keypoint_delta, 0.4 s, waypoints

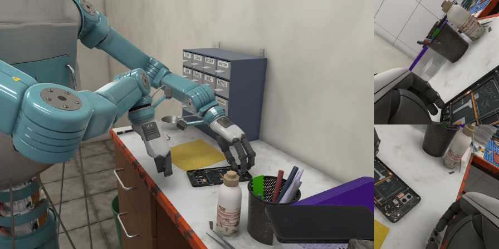R -55 366 657, 9 94 34, 38 28 -88, 11, tips 18 28 107, 18 64 108, 6 44 63. L 144 373 689, 32 93 -19, -51 34 79, 22, tips 15 -28 124, 21 -65 125, 4 -65 125. Camera 398, 0 35 94, 100 -1 0

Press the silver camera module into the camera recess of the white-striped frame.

R505486485525492509494492528t500505497i501493497m500500500 L501503501496502504501499497t500504501i500500500m500500500
